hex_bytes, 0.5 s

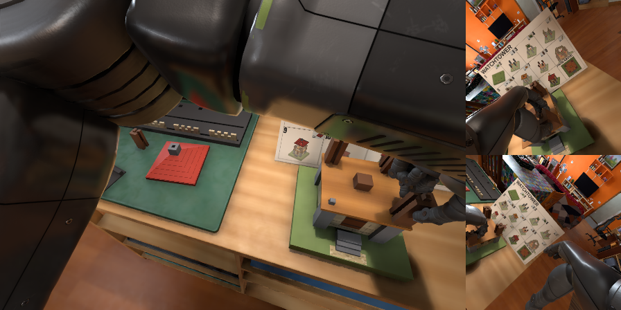R 468 113 102, 0 100 0, -5 0 100, 96, tips 15 -12 123, 21 106 124, 4 106 125, -13 107 122, -28 104 102. L 246 267 135, 2 100 1, -28 1 -96, 20, tips 16 -28 124, 24 -62 126, 7 -63 126, -10 -38 58, -22 -42 51. Base. Camera 420, -5 74 67, 100 6 0

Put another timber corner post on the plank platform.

8008008008008008000008008008008008008008008008008008008008008008007DD7F5735800800800AB37FD89D81080376480E80377D8108027F181D7FC80D80E800800800
